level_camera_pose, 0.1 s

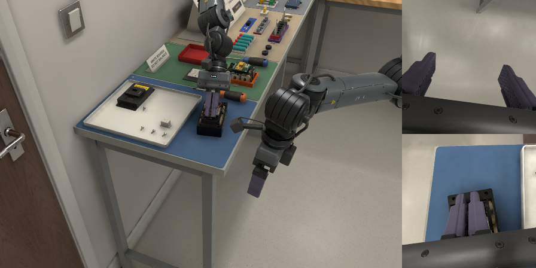R 21 672 903, -12 76 -63, -98 0 19, 8. L 137 633 603, -12 99 9, 47 -2 88, 94. Base. Camera 742, -1 64 77, 100 1 0
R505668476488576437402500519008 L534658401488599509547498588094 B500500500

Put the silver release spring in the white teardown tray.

R505664476488576437402500519005
